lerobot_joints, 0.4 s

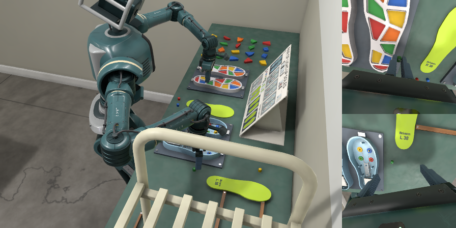R joints 88 93 -90 128 89 -89 36, 307 -383 972, -1 0 -100, -2 -100 0, 110. L joints 87 45 -99 108 85 -80 42, 431 181 915, 0 0 -100, -36 -93 0, 13. Torso joints 415. Base. Camera 191 -1176 1850, 2 76 -65, 100 -5 -2
{"right_j1.pos": 87.5, "right_j2.pos": 93.1, "right_j3.pos": -89.8, "right_j4.pos": 128.3, "right_j5.pos": 89.2, "right_j6.pos": -88.7, "right_j7.pos": 36.2, "right_grip.pos": 100, "left_j1.pos": 87.3, "left_j2.pos": 45.4, "left_j3.pos": -99.3, "left_j4.pos": 108.3, "left_j5.pos": 84.6, "left_j6.pos": -80.0, "left_j7.pos": 42.4, "left_grip.pos": 11, "t1.pos": 415.5, "forward.pos": 0.0, "left.pos": 0.0, "turn_left.pos": 0.0}

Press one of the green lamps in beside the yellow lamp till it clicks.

{"right_j1.pos": 87.6, "right_j2.pos": 93.1, "right_j3.pos": -89.7, "right_j4.pos": 128.3, "right_j5.pos": 89.3, "right_j6.pos": -88.8, "right_j7.pos": 36.2, "right_grip.pos": 100, "left_j1.pos": 87.2, "left_j2.pos": 29.4, "left_j3.pos": -98.8, "left_j4.pos": 105.3, "left_j5.pos": 85.1, "left_j6.pos": -80.7, "left_j7.pos": 50.7, "left_grip.pos": 0, "t1.pos": 414.6, "forward.pos": 0.0, "left.pos": 0.0, "turn_left.pos": 0.0}
